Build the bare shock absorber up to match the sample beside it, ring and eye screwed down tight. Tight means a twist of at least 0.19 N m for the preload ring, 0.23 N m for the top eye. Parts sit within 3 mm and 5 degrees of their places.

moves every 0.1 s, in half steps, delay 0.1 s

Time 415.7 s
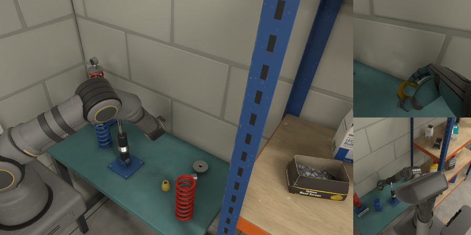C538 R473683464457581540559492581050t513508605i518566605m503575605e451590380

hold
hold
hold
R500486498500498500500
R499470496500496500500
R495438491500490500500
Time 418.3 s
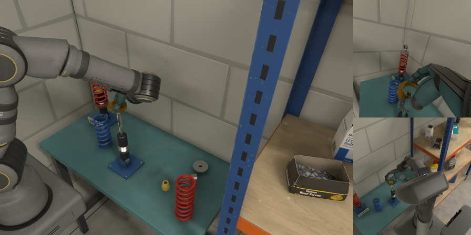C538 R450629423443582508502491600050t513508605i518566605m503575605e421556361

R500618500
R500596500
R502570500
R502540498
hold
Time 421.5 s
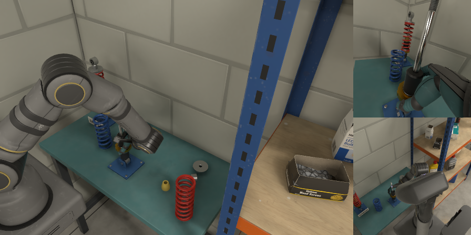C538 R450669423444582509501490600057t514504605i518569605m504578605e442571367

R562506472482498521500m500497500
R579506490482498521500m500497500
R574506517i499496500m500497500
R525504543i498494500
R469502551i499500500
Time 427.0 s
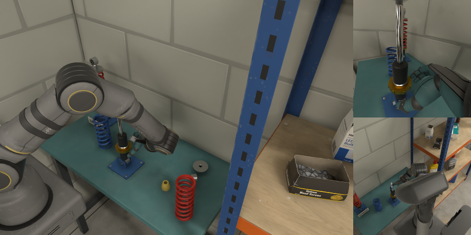C538 R461671422436576501501499600057t513505604i518575605m503574605e448579371

R420500526i500500499m500501500
R399500496i500501500
R419500473
R461500467t504508501
R529500461t503507501
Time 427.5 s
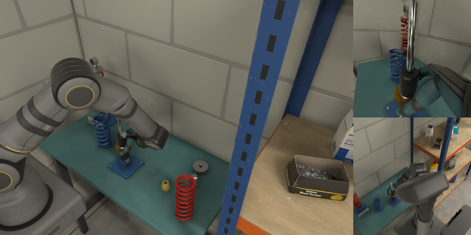C538 R448671424436577501501499600060t512502604i517574605m503574605e443573370

R580500463t501502500
R587500491m500497500
R571500515m501493500
R536500525i498492501
R515500521m500499500
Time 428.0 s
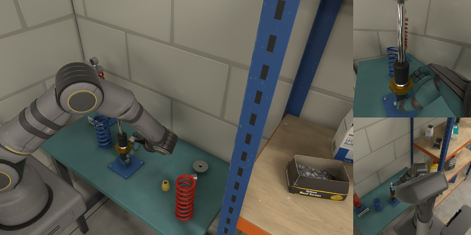C538 R459671422436576501501499600057t513505605i518575605m503574605e448578370

R505500509i500499500
hold
Ri500501500
hold
R492500509i500501500
R477500524498502500500
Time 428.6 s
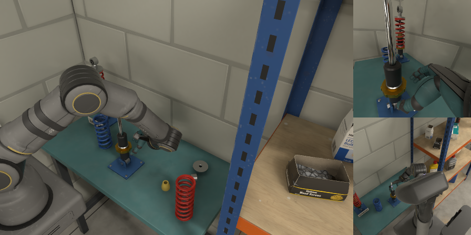C538 R460671424436577501501500600056t513505604i517574606m503574605e448579371

R451500526e479480515
R419500508
R416500481
R436500470
R494500464t504508501
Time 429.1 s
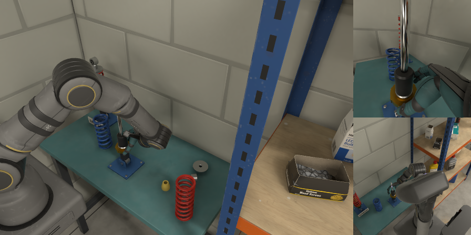C538 R449671425436577501502500600061t511500604i517574606m503574605e443573371

R560500460t501503501
R594500476t500501500
R601500506i500496500
R561500531t500499500i499490501m500494500
R501500551i500494500m500499500
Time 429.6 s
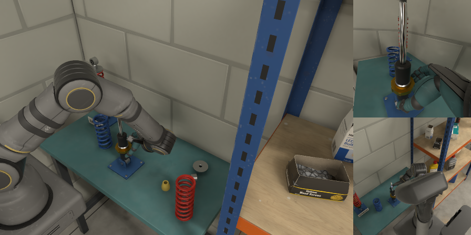C538 R460671421436577501502500600058t513505605i518576605m503575605e448578371

R444500541i500499500
R403500511
R408500482
R437500468t503505500
R496500463t503507501
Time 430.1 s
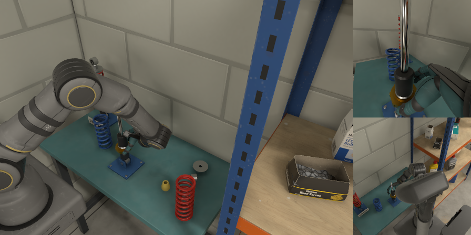C538 R449671425436577501502500600061t511501604i518574605m503574605e443573370

R560500460t501503500
R594500476t500501500
R601500504m500493499
R562500529i499492501m500492499
R501500551i499494500m500498500
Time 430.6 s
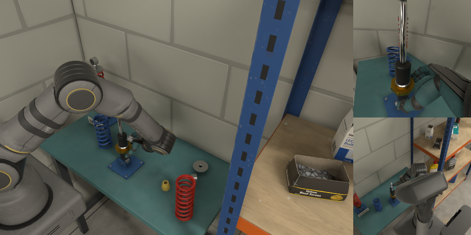C538 R460671421436577501502500600058t513505605i518576605m504575605e448578370

R442500540t500499500i500499500
R403500511
R408500482m500501500
R437500468t504505501
R496500465t504508501
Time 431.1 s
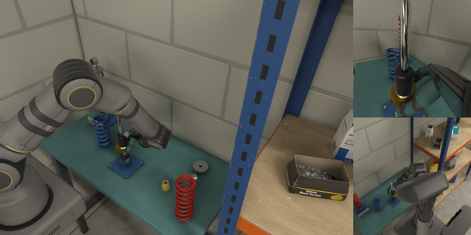C538 R449671425436577501502500600061t511500604i518574605m504574605e443573370

R560500460t502504500
R594500476t501501500
R601502504t500499500m500495500e532544516
R561502531i498492501m500493500
R501502553i498494500m500498500
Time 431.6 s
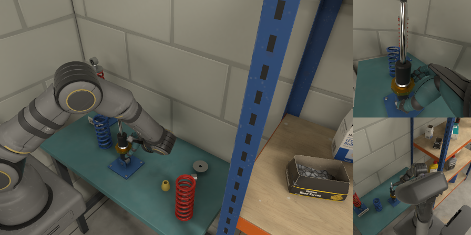C538 R460671421436577501502500600058t513505605i518576605m503575605e448579371

R444500541i499499500
R403500511i500501500m500501500
R408498482
R437500468t503505501
R496500463t504507501
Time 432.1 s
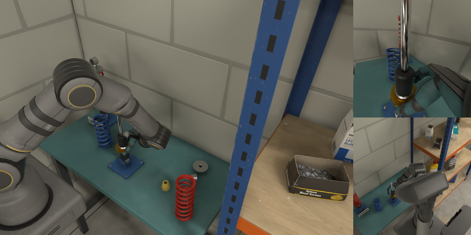C538 R449671425436577501502500600061t511500604i518574605m503574605e443573371

R560500460t502504500
R594500476t500501500
R601500506m500494500
R561502531i498492501m501493500
R501500551i499494500m500498500
